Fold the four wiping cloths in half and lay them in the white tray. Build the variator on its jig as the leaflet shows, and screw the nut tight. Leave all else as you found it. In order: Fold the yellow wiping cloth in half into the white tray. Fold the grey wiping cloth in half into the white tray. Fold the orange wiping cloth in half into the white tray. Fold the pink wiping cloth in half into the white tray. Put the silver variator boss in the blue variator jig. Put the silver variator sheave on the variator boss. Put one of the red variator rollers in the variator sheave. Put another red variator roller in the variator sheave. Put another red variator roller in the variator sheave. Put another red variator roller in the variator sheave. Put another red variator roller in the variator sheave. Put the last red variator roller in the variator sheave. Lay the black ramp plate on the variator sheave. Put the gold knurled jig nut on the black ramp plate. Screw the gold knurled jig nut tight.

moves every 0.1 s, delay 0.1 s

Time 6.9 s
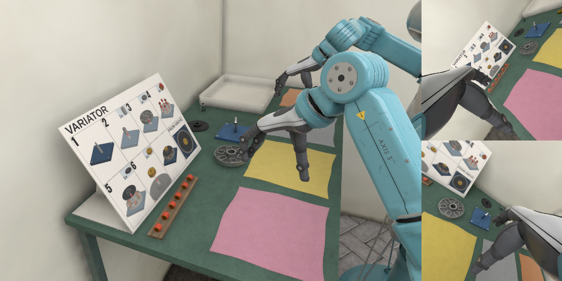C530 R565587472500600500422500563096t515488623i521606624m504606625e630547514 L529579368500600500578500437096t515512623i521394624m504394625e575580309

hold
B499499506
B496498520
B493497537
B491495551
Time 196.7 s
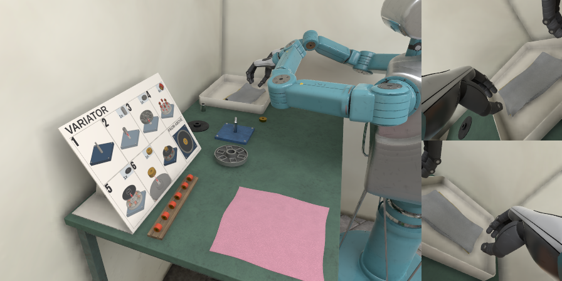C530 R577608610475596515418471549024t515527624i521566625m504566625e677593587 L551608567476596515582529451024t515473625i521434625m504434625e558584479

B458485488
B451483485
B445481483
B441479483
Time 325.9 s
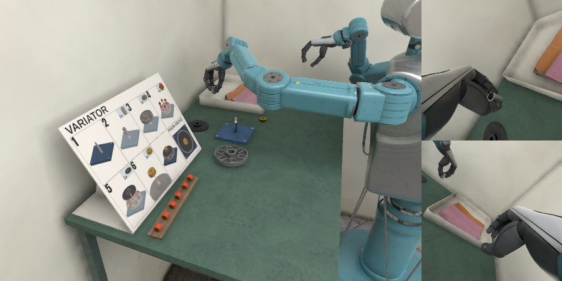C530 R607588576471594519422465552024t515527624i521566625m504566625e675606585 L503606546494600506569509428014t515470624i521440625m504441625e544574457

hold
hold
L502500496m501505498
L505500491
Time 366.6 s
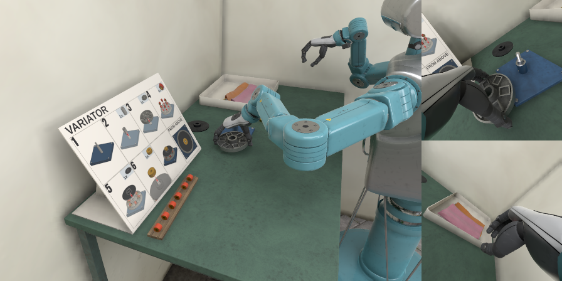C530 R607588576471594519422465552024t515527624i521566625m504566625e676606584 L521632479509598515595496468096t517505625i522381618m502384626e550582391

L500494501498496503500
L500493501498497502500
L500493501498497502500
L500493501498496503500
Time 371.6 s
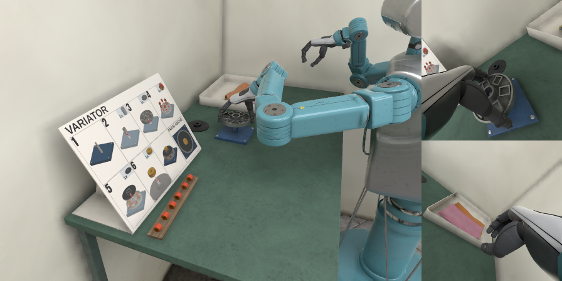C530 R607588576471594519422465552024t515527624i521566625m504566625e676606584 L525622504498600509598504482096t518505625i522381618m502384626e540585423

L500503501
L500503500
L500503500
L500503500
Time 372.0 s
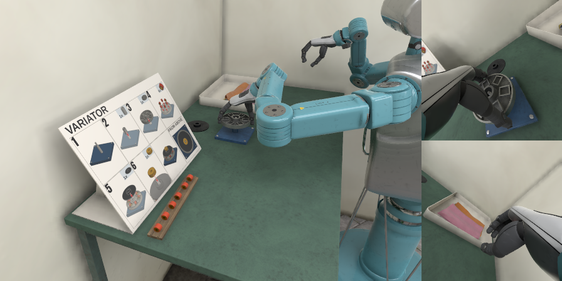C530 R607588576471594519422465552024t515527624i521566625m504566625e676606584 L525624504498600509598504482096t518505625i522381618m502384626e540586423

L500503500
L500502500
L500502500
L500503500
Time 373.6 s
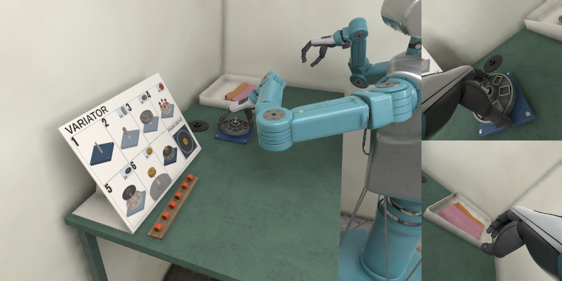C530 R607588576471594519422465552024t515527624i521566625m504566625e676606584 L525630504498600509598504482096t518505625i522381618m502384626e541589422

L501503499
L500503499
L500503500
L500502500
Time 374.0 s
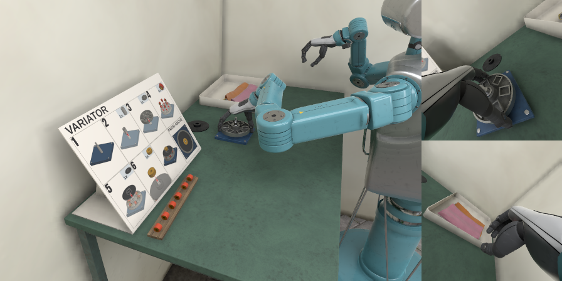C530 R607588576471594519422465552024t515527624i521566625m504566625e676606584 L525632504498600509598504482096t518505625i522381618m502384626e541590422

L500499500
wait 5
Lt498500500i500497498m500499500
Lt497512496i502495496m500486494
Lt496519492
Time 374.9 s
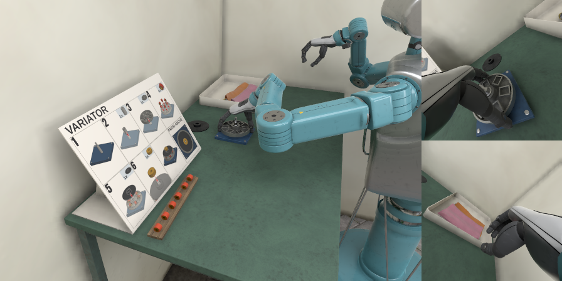C530 R607588576471594519422465552024t515527624i521566625m504566625e676606584 L525632504498600509598504482096t517507625i522380617m502383625e541590422

Lt497520492i502494496m500486494
L500501500t499508497i501489493m501488493
Lt500497502i501492495m502490494
Li500495496
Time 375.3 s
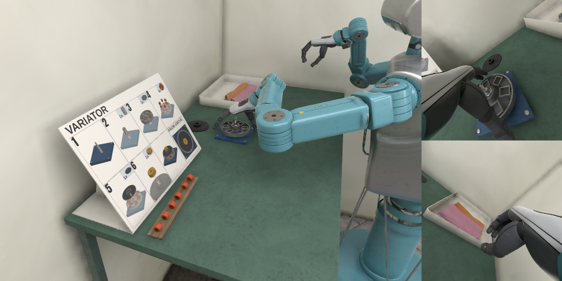C530 R607588576471594519422465552024t515527624i521566625m504566625e676606584 L525632504498600509598504482096t514523619i524369610m502365617e541590422

hold
Lm501499499
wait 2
L500497500
L500493500
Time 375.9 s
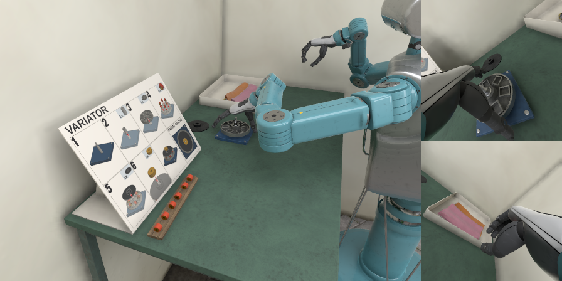C530 R607588576471594519422465552024t515527624i521566625m504566625e676606584 L525632504498600509598504482096t514519621i524367608m504361614e541590422

L500488499
L499485499
L498483498
L497482497500499500500
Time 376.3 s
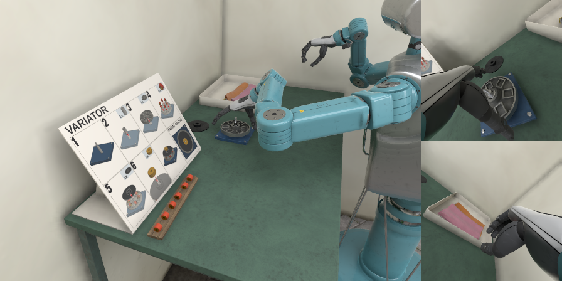C530 R607588576471594519422465552024t515527624i521566625m504566625e676606584 L525628504498600509598504482096t514519621i524367608m504361614e540588422

L496482493501497499500
L494483490502494499500
L493486488502493499500
L493489489501493499500
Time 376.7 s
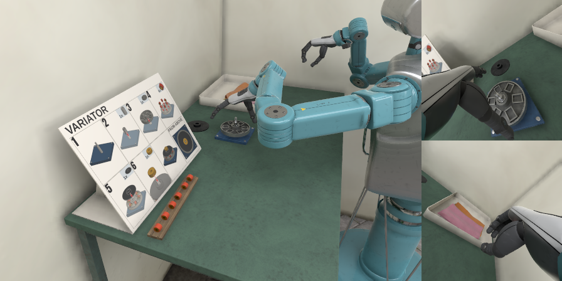C530 R607588576471594519422465552024t515527624i521566625m504566625e676606584 L523620501498599510599503486096t514519621i524367608m504361614e540586421

L494492491501493499500
L495495493501495499500
L497497496
L499499498500499500500
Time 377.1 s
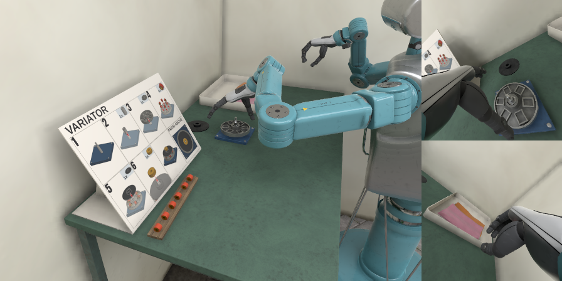C530 R607588576471594519422465552024t515527624i521566625m504566625e676606584 L520616497499599512600502496096t514519621i524367608m504361614e540584419

L500500500
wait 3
Li500501501m500501501
Lt500499501i497507506m500519508
Lt501496502i494517512m500564507
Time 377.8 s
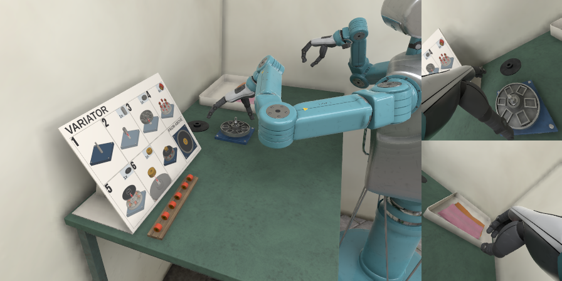C530 R607588576471594519422465552024t515527624i521566625m504566625e676606584 L520616497499599512600502496096t514519621i524367608m504361614e540584418

Lt501495502i492524514m501586479
Lt501495502i494521511m502573456
Lm502536458
hold
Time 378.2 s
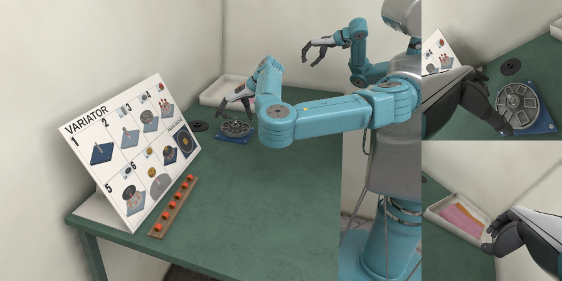C530 R607588576471594519422465552024t515527624i521566625m504566625e676606584 L520616497499599512600502496081t515514622i517389622m505447600e540584418

Lm501502493
Lm500500494
Le499492498
Lm500500497e499483497
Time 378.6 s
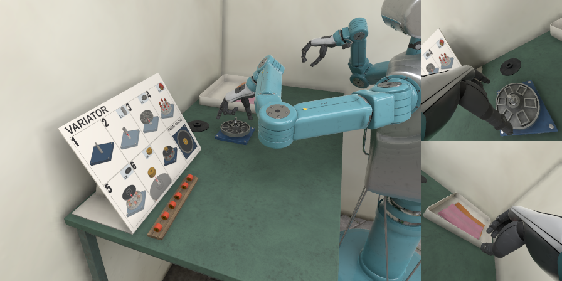C530 R607588576471594519422465552024t515527624i521566625m504566625e676606584 L520616497499599512600502496072t515512623i516394624m506457577e540584418

Le499479497
Le500478497
L500500500e500478497
Le501477498
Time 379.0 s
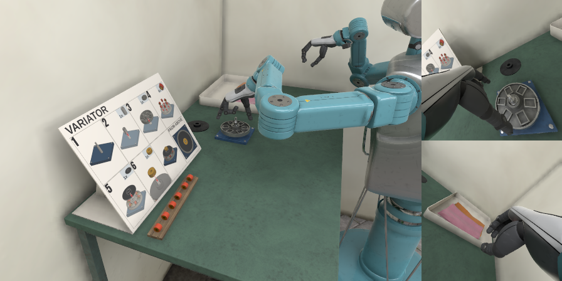C530 R607588576471594519422465552024t515527624i521566625m504566625e676606584 L520616497498599512600502496072t515512623i516394624m506456574e540576417

Le501479499
Le502478501
Le502480500
Le503479502
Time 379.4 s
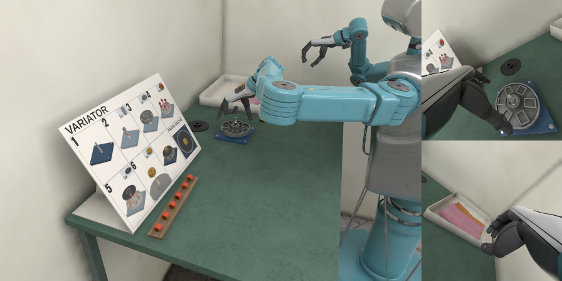C530 R607588576471594519422465552024t515527624i521566625m504566625e676606584 L520616497499599512600502496072t515512623i516394624m506456574e540567417

hold
hold
hold
hold
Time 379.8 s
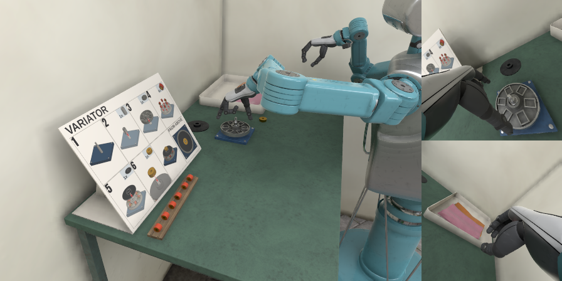C530 R607588576471594519422465552024t515527624i521566625m504566625e676606584 L520616497499599512600502497072t515512623i516394624m506456574e541561417

hold
L499500497501498500500t500496501i499509502
L497500493502496499500t500491502i499515502
L495500489502493499500t500489501i500516501
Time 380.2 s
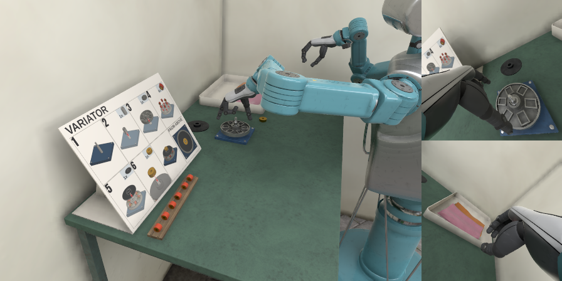C530 R607588576471594519422465552024t515527624i521566625m504566625e676606584 L520616496499599513600502498067t515510624i515399625m506456574e541562417

L493500486503491498500t500487500i500511500
L491500484503489498500t500489500i500510500
L490500481503487498500t500489500i500511500
L490500479503487498500t500488500i500511500
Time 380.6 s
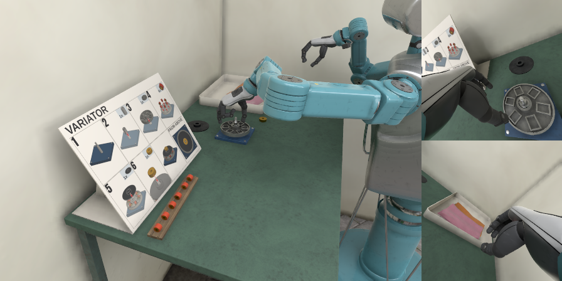C530 R607588576471594519422465552024t515527624i521566625m504566625e676606584 L517616490499599517599499513044t515496624i515416626m506456574e542563412

L489500478503487498500t500489500i500511500
L489500478502487498500t500490500i500512500
L489500479502487498500t500491500i500506500
L488499478501487498500t500491500i500506500e503499491
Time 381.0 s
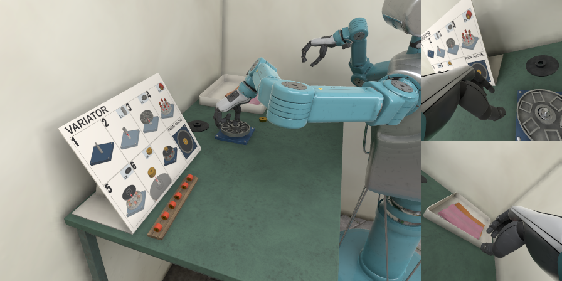C530 R607588576471594519422465552024t515527624i521566625m504566625e676606584 L512616481499598521595495532025t515483625i515430626m506457574e543565407

L488500477501487498500t500490500i500504500e504498490
L488500477501487498500t500496499i501509498m500500499
L488499476501487498500t500499500i500502500m500500501
L488501476500487498500t500499500i500502500m500500501
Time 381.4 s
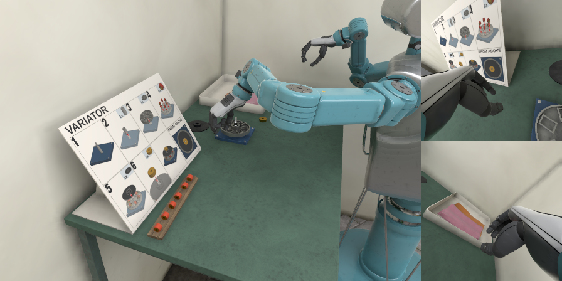C530 R607587576471594519422465552024t515527624i521566625m504566625e676606584 L506616472497597522587491549012t515474624i516437625m506457574e545565402

L487501475499487499500t501489498i501508498m500500499
L486501474498487499500t500498500i500499500m499500500
L485502472498487499500t499499500i499497500
L484504472497487498500t499503501m500500501
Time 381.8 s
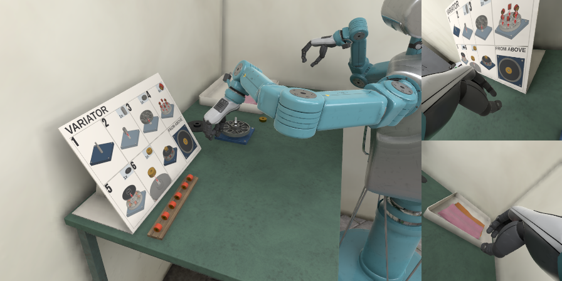C530 R607588576471594519422465552024t515527624i521566625m504566625e676606584 L500616461496598520575490565006t516469624i516439625m506457574e546566399

L484505471496487498500
L484505471495487498500
L484506471495487498500
L485507472495487498500e499498502
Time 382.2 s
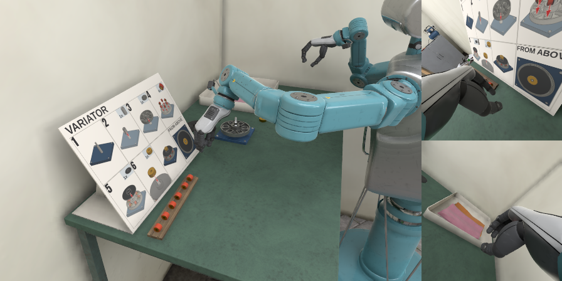C530 R607588576471594519422465552024t515527624i521566625m504566625e676606584 L493618448495599514561492579011t515472624i515435625m506457575e547568397

L485508473495487498500
L486508475495488498500
L487510477495488498500
L489511481495489498500
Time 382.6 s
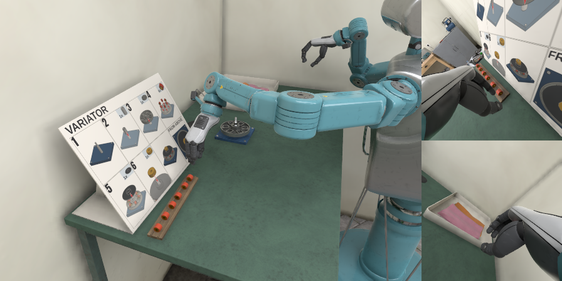C530 R607588576471594519422465552024t515527624i521566625m504566625e676606584 L487622436497600506545496589011t515472625i515435625m506457575e546568399

L491512485496490498500
L494511490497493498500
L496509493498495499500
L498505497
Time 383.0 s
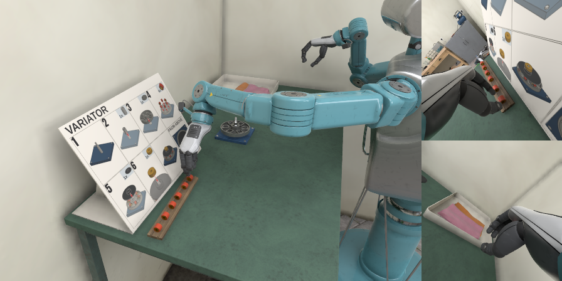C530 R607588576471594519422465552024t515527624i521566625m504566625e676606584 L483627431500600501533499594011t515472625i515435625m506457575e544569403

hold
hold
L500501501
L499503501
L499505501499500499500
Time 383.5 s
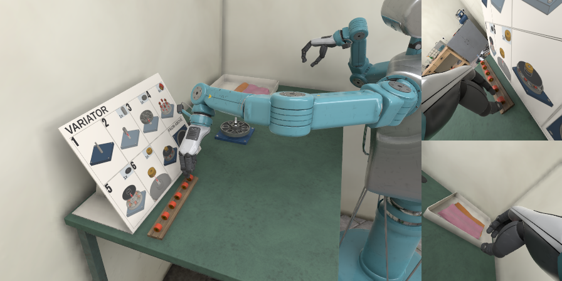C530 R607588576471594519422465552024t515527624i521566625m504566625e676606584 L483628430499600500532500595011t515472625i515435625m506457575e544569404

L499506501
L499507501500500500500
L499507500
L500506500
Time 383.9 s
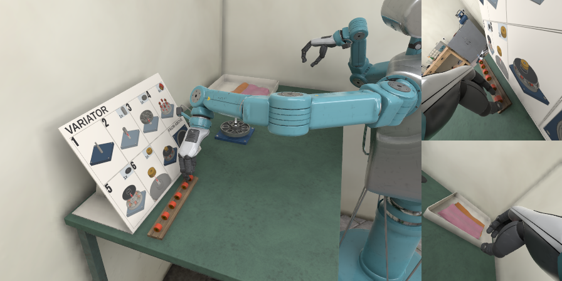C530 R607588576471594519422465552024t515527624i521566625m504566625e676606584 L483630430500600499532500595011t515472625i515435625m506457575e543570405

L500504500
hold
hold
hold
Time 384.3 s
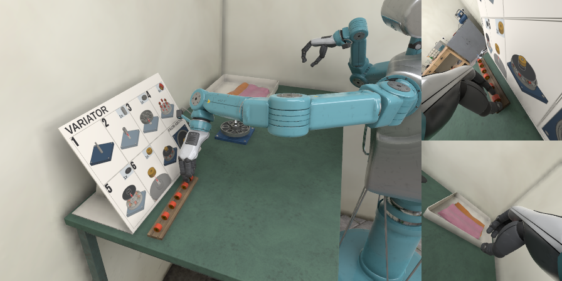C530 R607588576471594519422465552024t515527624i521566625m504566625e676606584 L483632430500600500532500595011t515472625i515435625m506457575e543571405

Lt500494500i500504500
hold
Lt500494500i500504500
Lt500495500i500504500
Lt500495500i501504500
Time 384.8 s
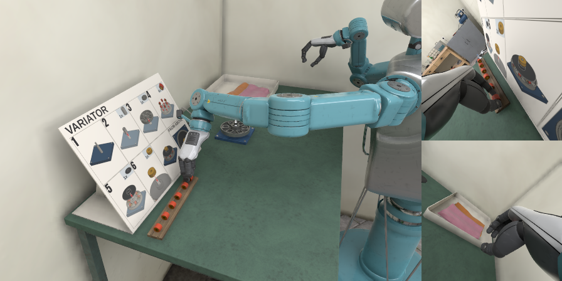C530 R607588576471594519422465552024t515527624i521566625m504566625e676606584 L483632430500600500532500595004t515466625i515439625m506457575e543571405

Lt500498499i500502499
Lt501494498i501505498m500500498
L500501500t501491496i501509497m500500497
Lt501489496
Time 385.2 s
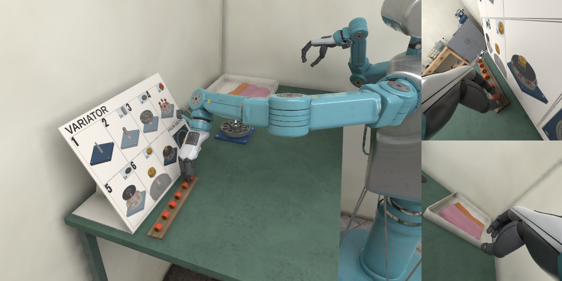C530 R607588576471594519422465552024t515527624i521566625m504566625e676606584 L483632430500600500532500595002t515465624i516440625m506456574e543571405

Lt501490497i502510497m500500497
Lm500500497
Lm500500497
Lm500500497
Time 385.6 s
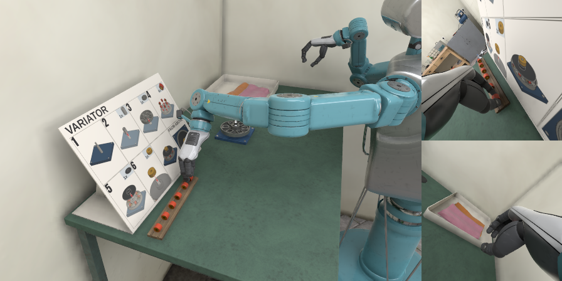C530 R607588576471594519422465552024t515527624i521566625m504566625e676606584 L483632430500600500532500595001t515464624i516440625m506456570e543571405

hold
Lm500500497
L500497500
L500492500i501510497m500500497
L502486503501501501500
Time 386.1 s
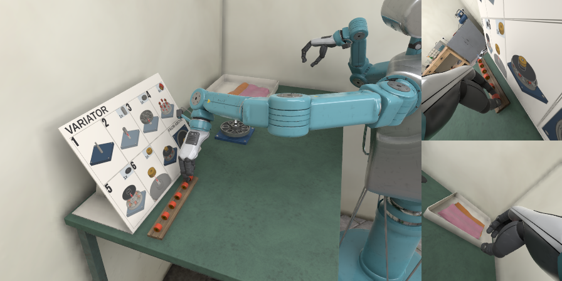C530 R607588576471594519422465552024t515527624i521566625m504566625e676606584 L483631430500600500532500595001t515464624i516440625m507456566e543571405

L505480507502502502500m500500497
L510480513504505503500
L514483520506508504500e506493487
L517487525507511504500
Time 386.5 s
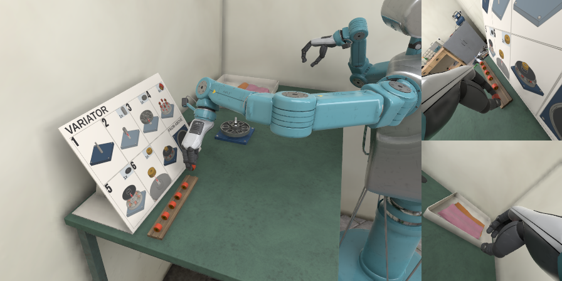C530 R607588576471594519422465552024t515527624i521566625m504566625e676606584 L486624435497600504537497593001t515464624i516440625m507456563e544569402

L519491527506513503500
L519494528506514502500
L520495530506515502500
L520496531505515502500
